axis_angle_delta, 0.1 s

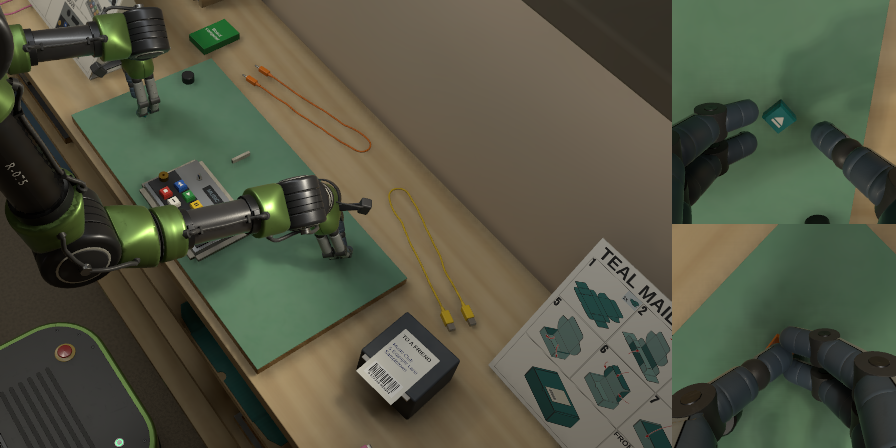R 585 -277 48, 30 -23 -93, -64 -77 -2, 0, tips 0 -4 145, 12 6 146, -12 6 146. L 456 211 55, 0 0 -100, 11 99 0, 33, tips 0 26 146, 12 -24 147, -12 -24 147. Base. Camera -6 -851 1215, 42 42 -80, 80 -60 10

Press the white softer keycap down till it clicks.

right position: -0.1 0.2 0.0; rotation: -0.64 -0.76 0.14 0.1; gripper: 0.0; thumb: 0.0 0.2 -0.1; index: 0.0 -0.1 0.0; middle: 0.0 -0.1 0.0
left position: 0.0 0.0 0.0; gripper: 3.3; thumb: 0.0 0.0 0.0; index: 0.0 0.0 0.0; middle: 0.0 0.0 0.0
base: 0.0 0.0 0.0
